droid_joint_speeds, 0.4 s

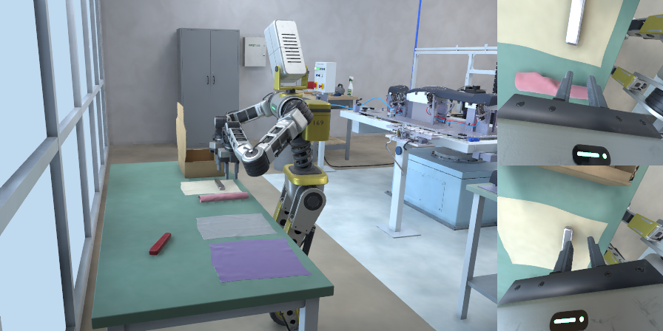R joints 62 33 -76 120 -110 96 -42, 334 -74 72, -1 7 -100, -83 -56 -3, 28. L joints 51 41 -65 132 66 -100 0, 304 108 79, 2 -11 -99, -99 -15 0, 28. Torso joints 453. Base. Camera 424 1893 580, -10 -96 -25, -99 10 2

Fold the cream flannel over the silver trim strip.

[-0.20, 0.14, -0.02, 0.15, -0.17, -0.08, 0.55, 0.75, -0.11, -0.18, -0.18, -0.03, -0.25, 0.04, 0.15, 0.74, 0.000, 0.000, 0.000, 0.000]
